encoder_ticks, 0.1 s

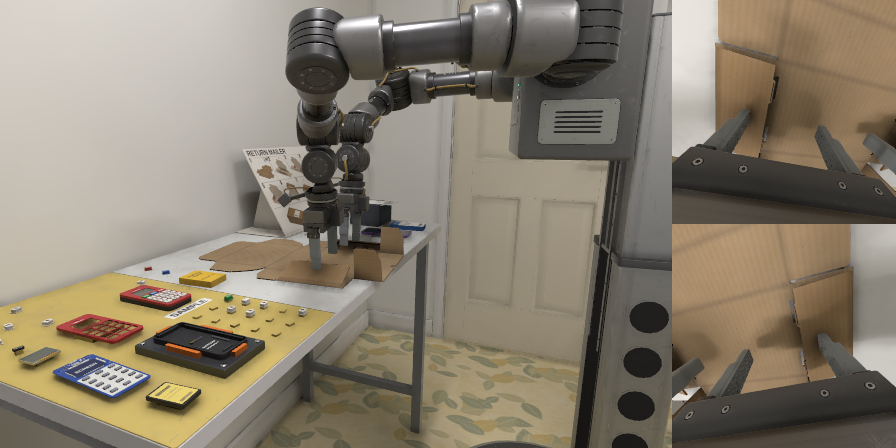R joints 90 10 -119 91 -55 1 -8, 511 -77 39, 0 10 -100, -3 -99 -10, 90. L joints 90 14 -118 92 -56 1 -14, 517 104 39, -1 -10 -99, -3 -99 10, 90. Torso joints 783. Base. Camera 185 1013 308, 31 -93 -20, -95 -32 0
3077,2165,693,3085,1417,2057,1962,90,3073,2210,702,3092,1411,2058,1887,90,783,0,0,2048

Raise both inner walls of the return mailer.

3063,2160,690,3076,1426,2044,1957,90,3059,2204,699,3081,1419,2049,1882,90,783,0,0,2048
